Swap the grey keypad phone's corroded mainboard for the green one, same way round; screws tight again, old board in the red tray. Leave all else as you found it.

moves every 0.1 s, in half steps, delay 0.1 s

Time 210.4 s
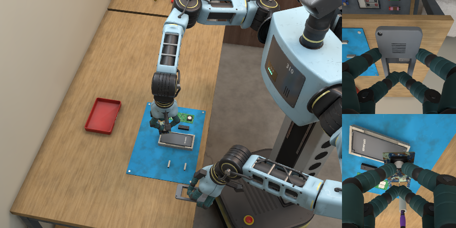C552 R489756441500600510400500502005t518490629i519511629m481504630r481494630e509693510 L516757376460591507482500402041t519528630i519471631m481496630r481505630e606693339

R432486526492626505500e499496510
R430490530492626505500e499496512
R431492534495626507500
R433492536495626507500
R435494538497626506500
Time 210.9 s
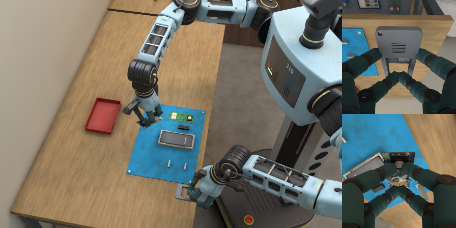C552 R475753446503600502438500578005t518490629i519511629m481504630r481494630e509692513 L516757376460591507482500402041t519528630i519471631m481496630r481505630e606693339

R435496542499626506500
R432498548500626500500
R429500557499626494500
R428504567497626488500
R428506575495626486500
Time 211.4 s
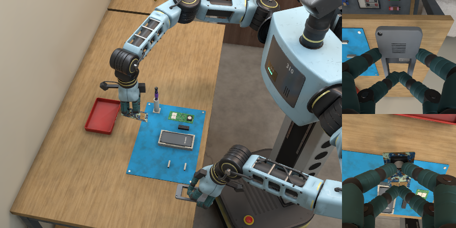C552 R461753454504600499521501598005t518490629i519511629m481504630r481494630e509694514 L516757376460591507482500402041t519528630i519471631m481496630r481505630e606693339

R431510580491626487500
R433510584489626489500
R435510586487626491500
R437510584485624491500 Li499541480
R441508580484616495500
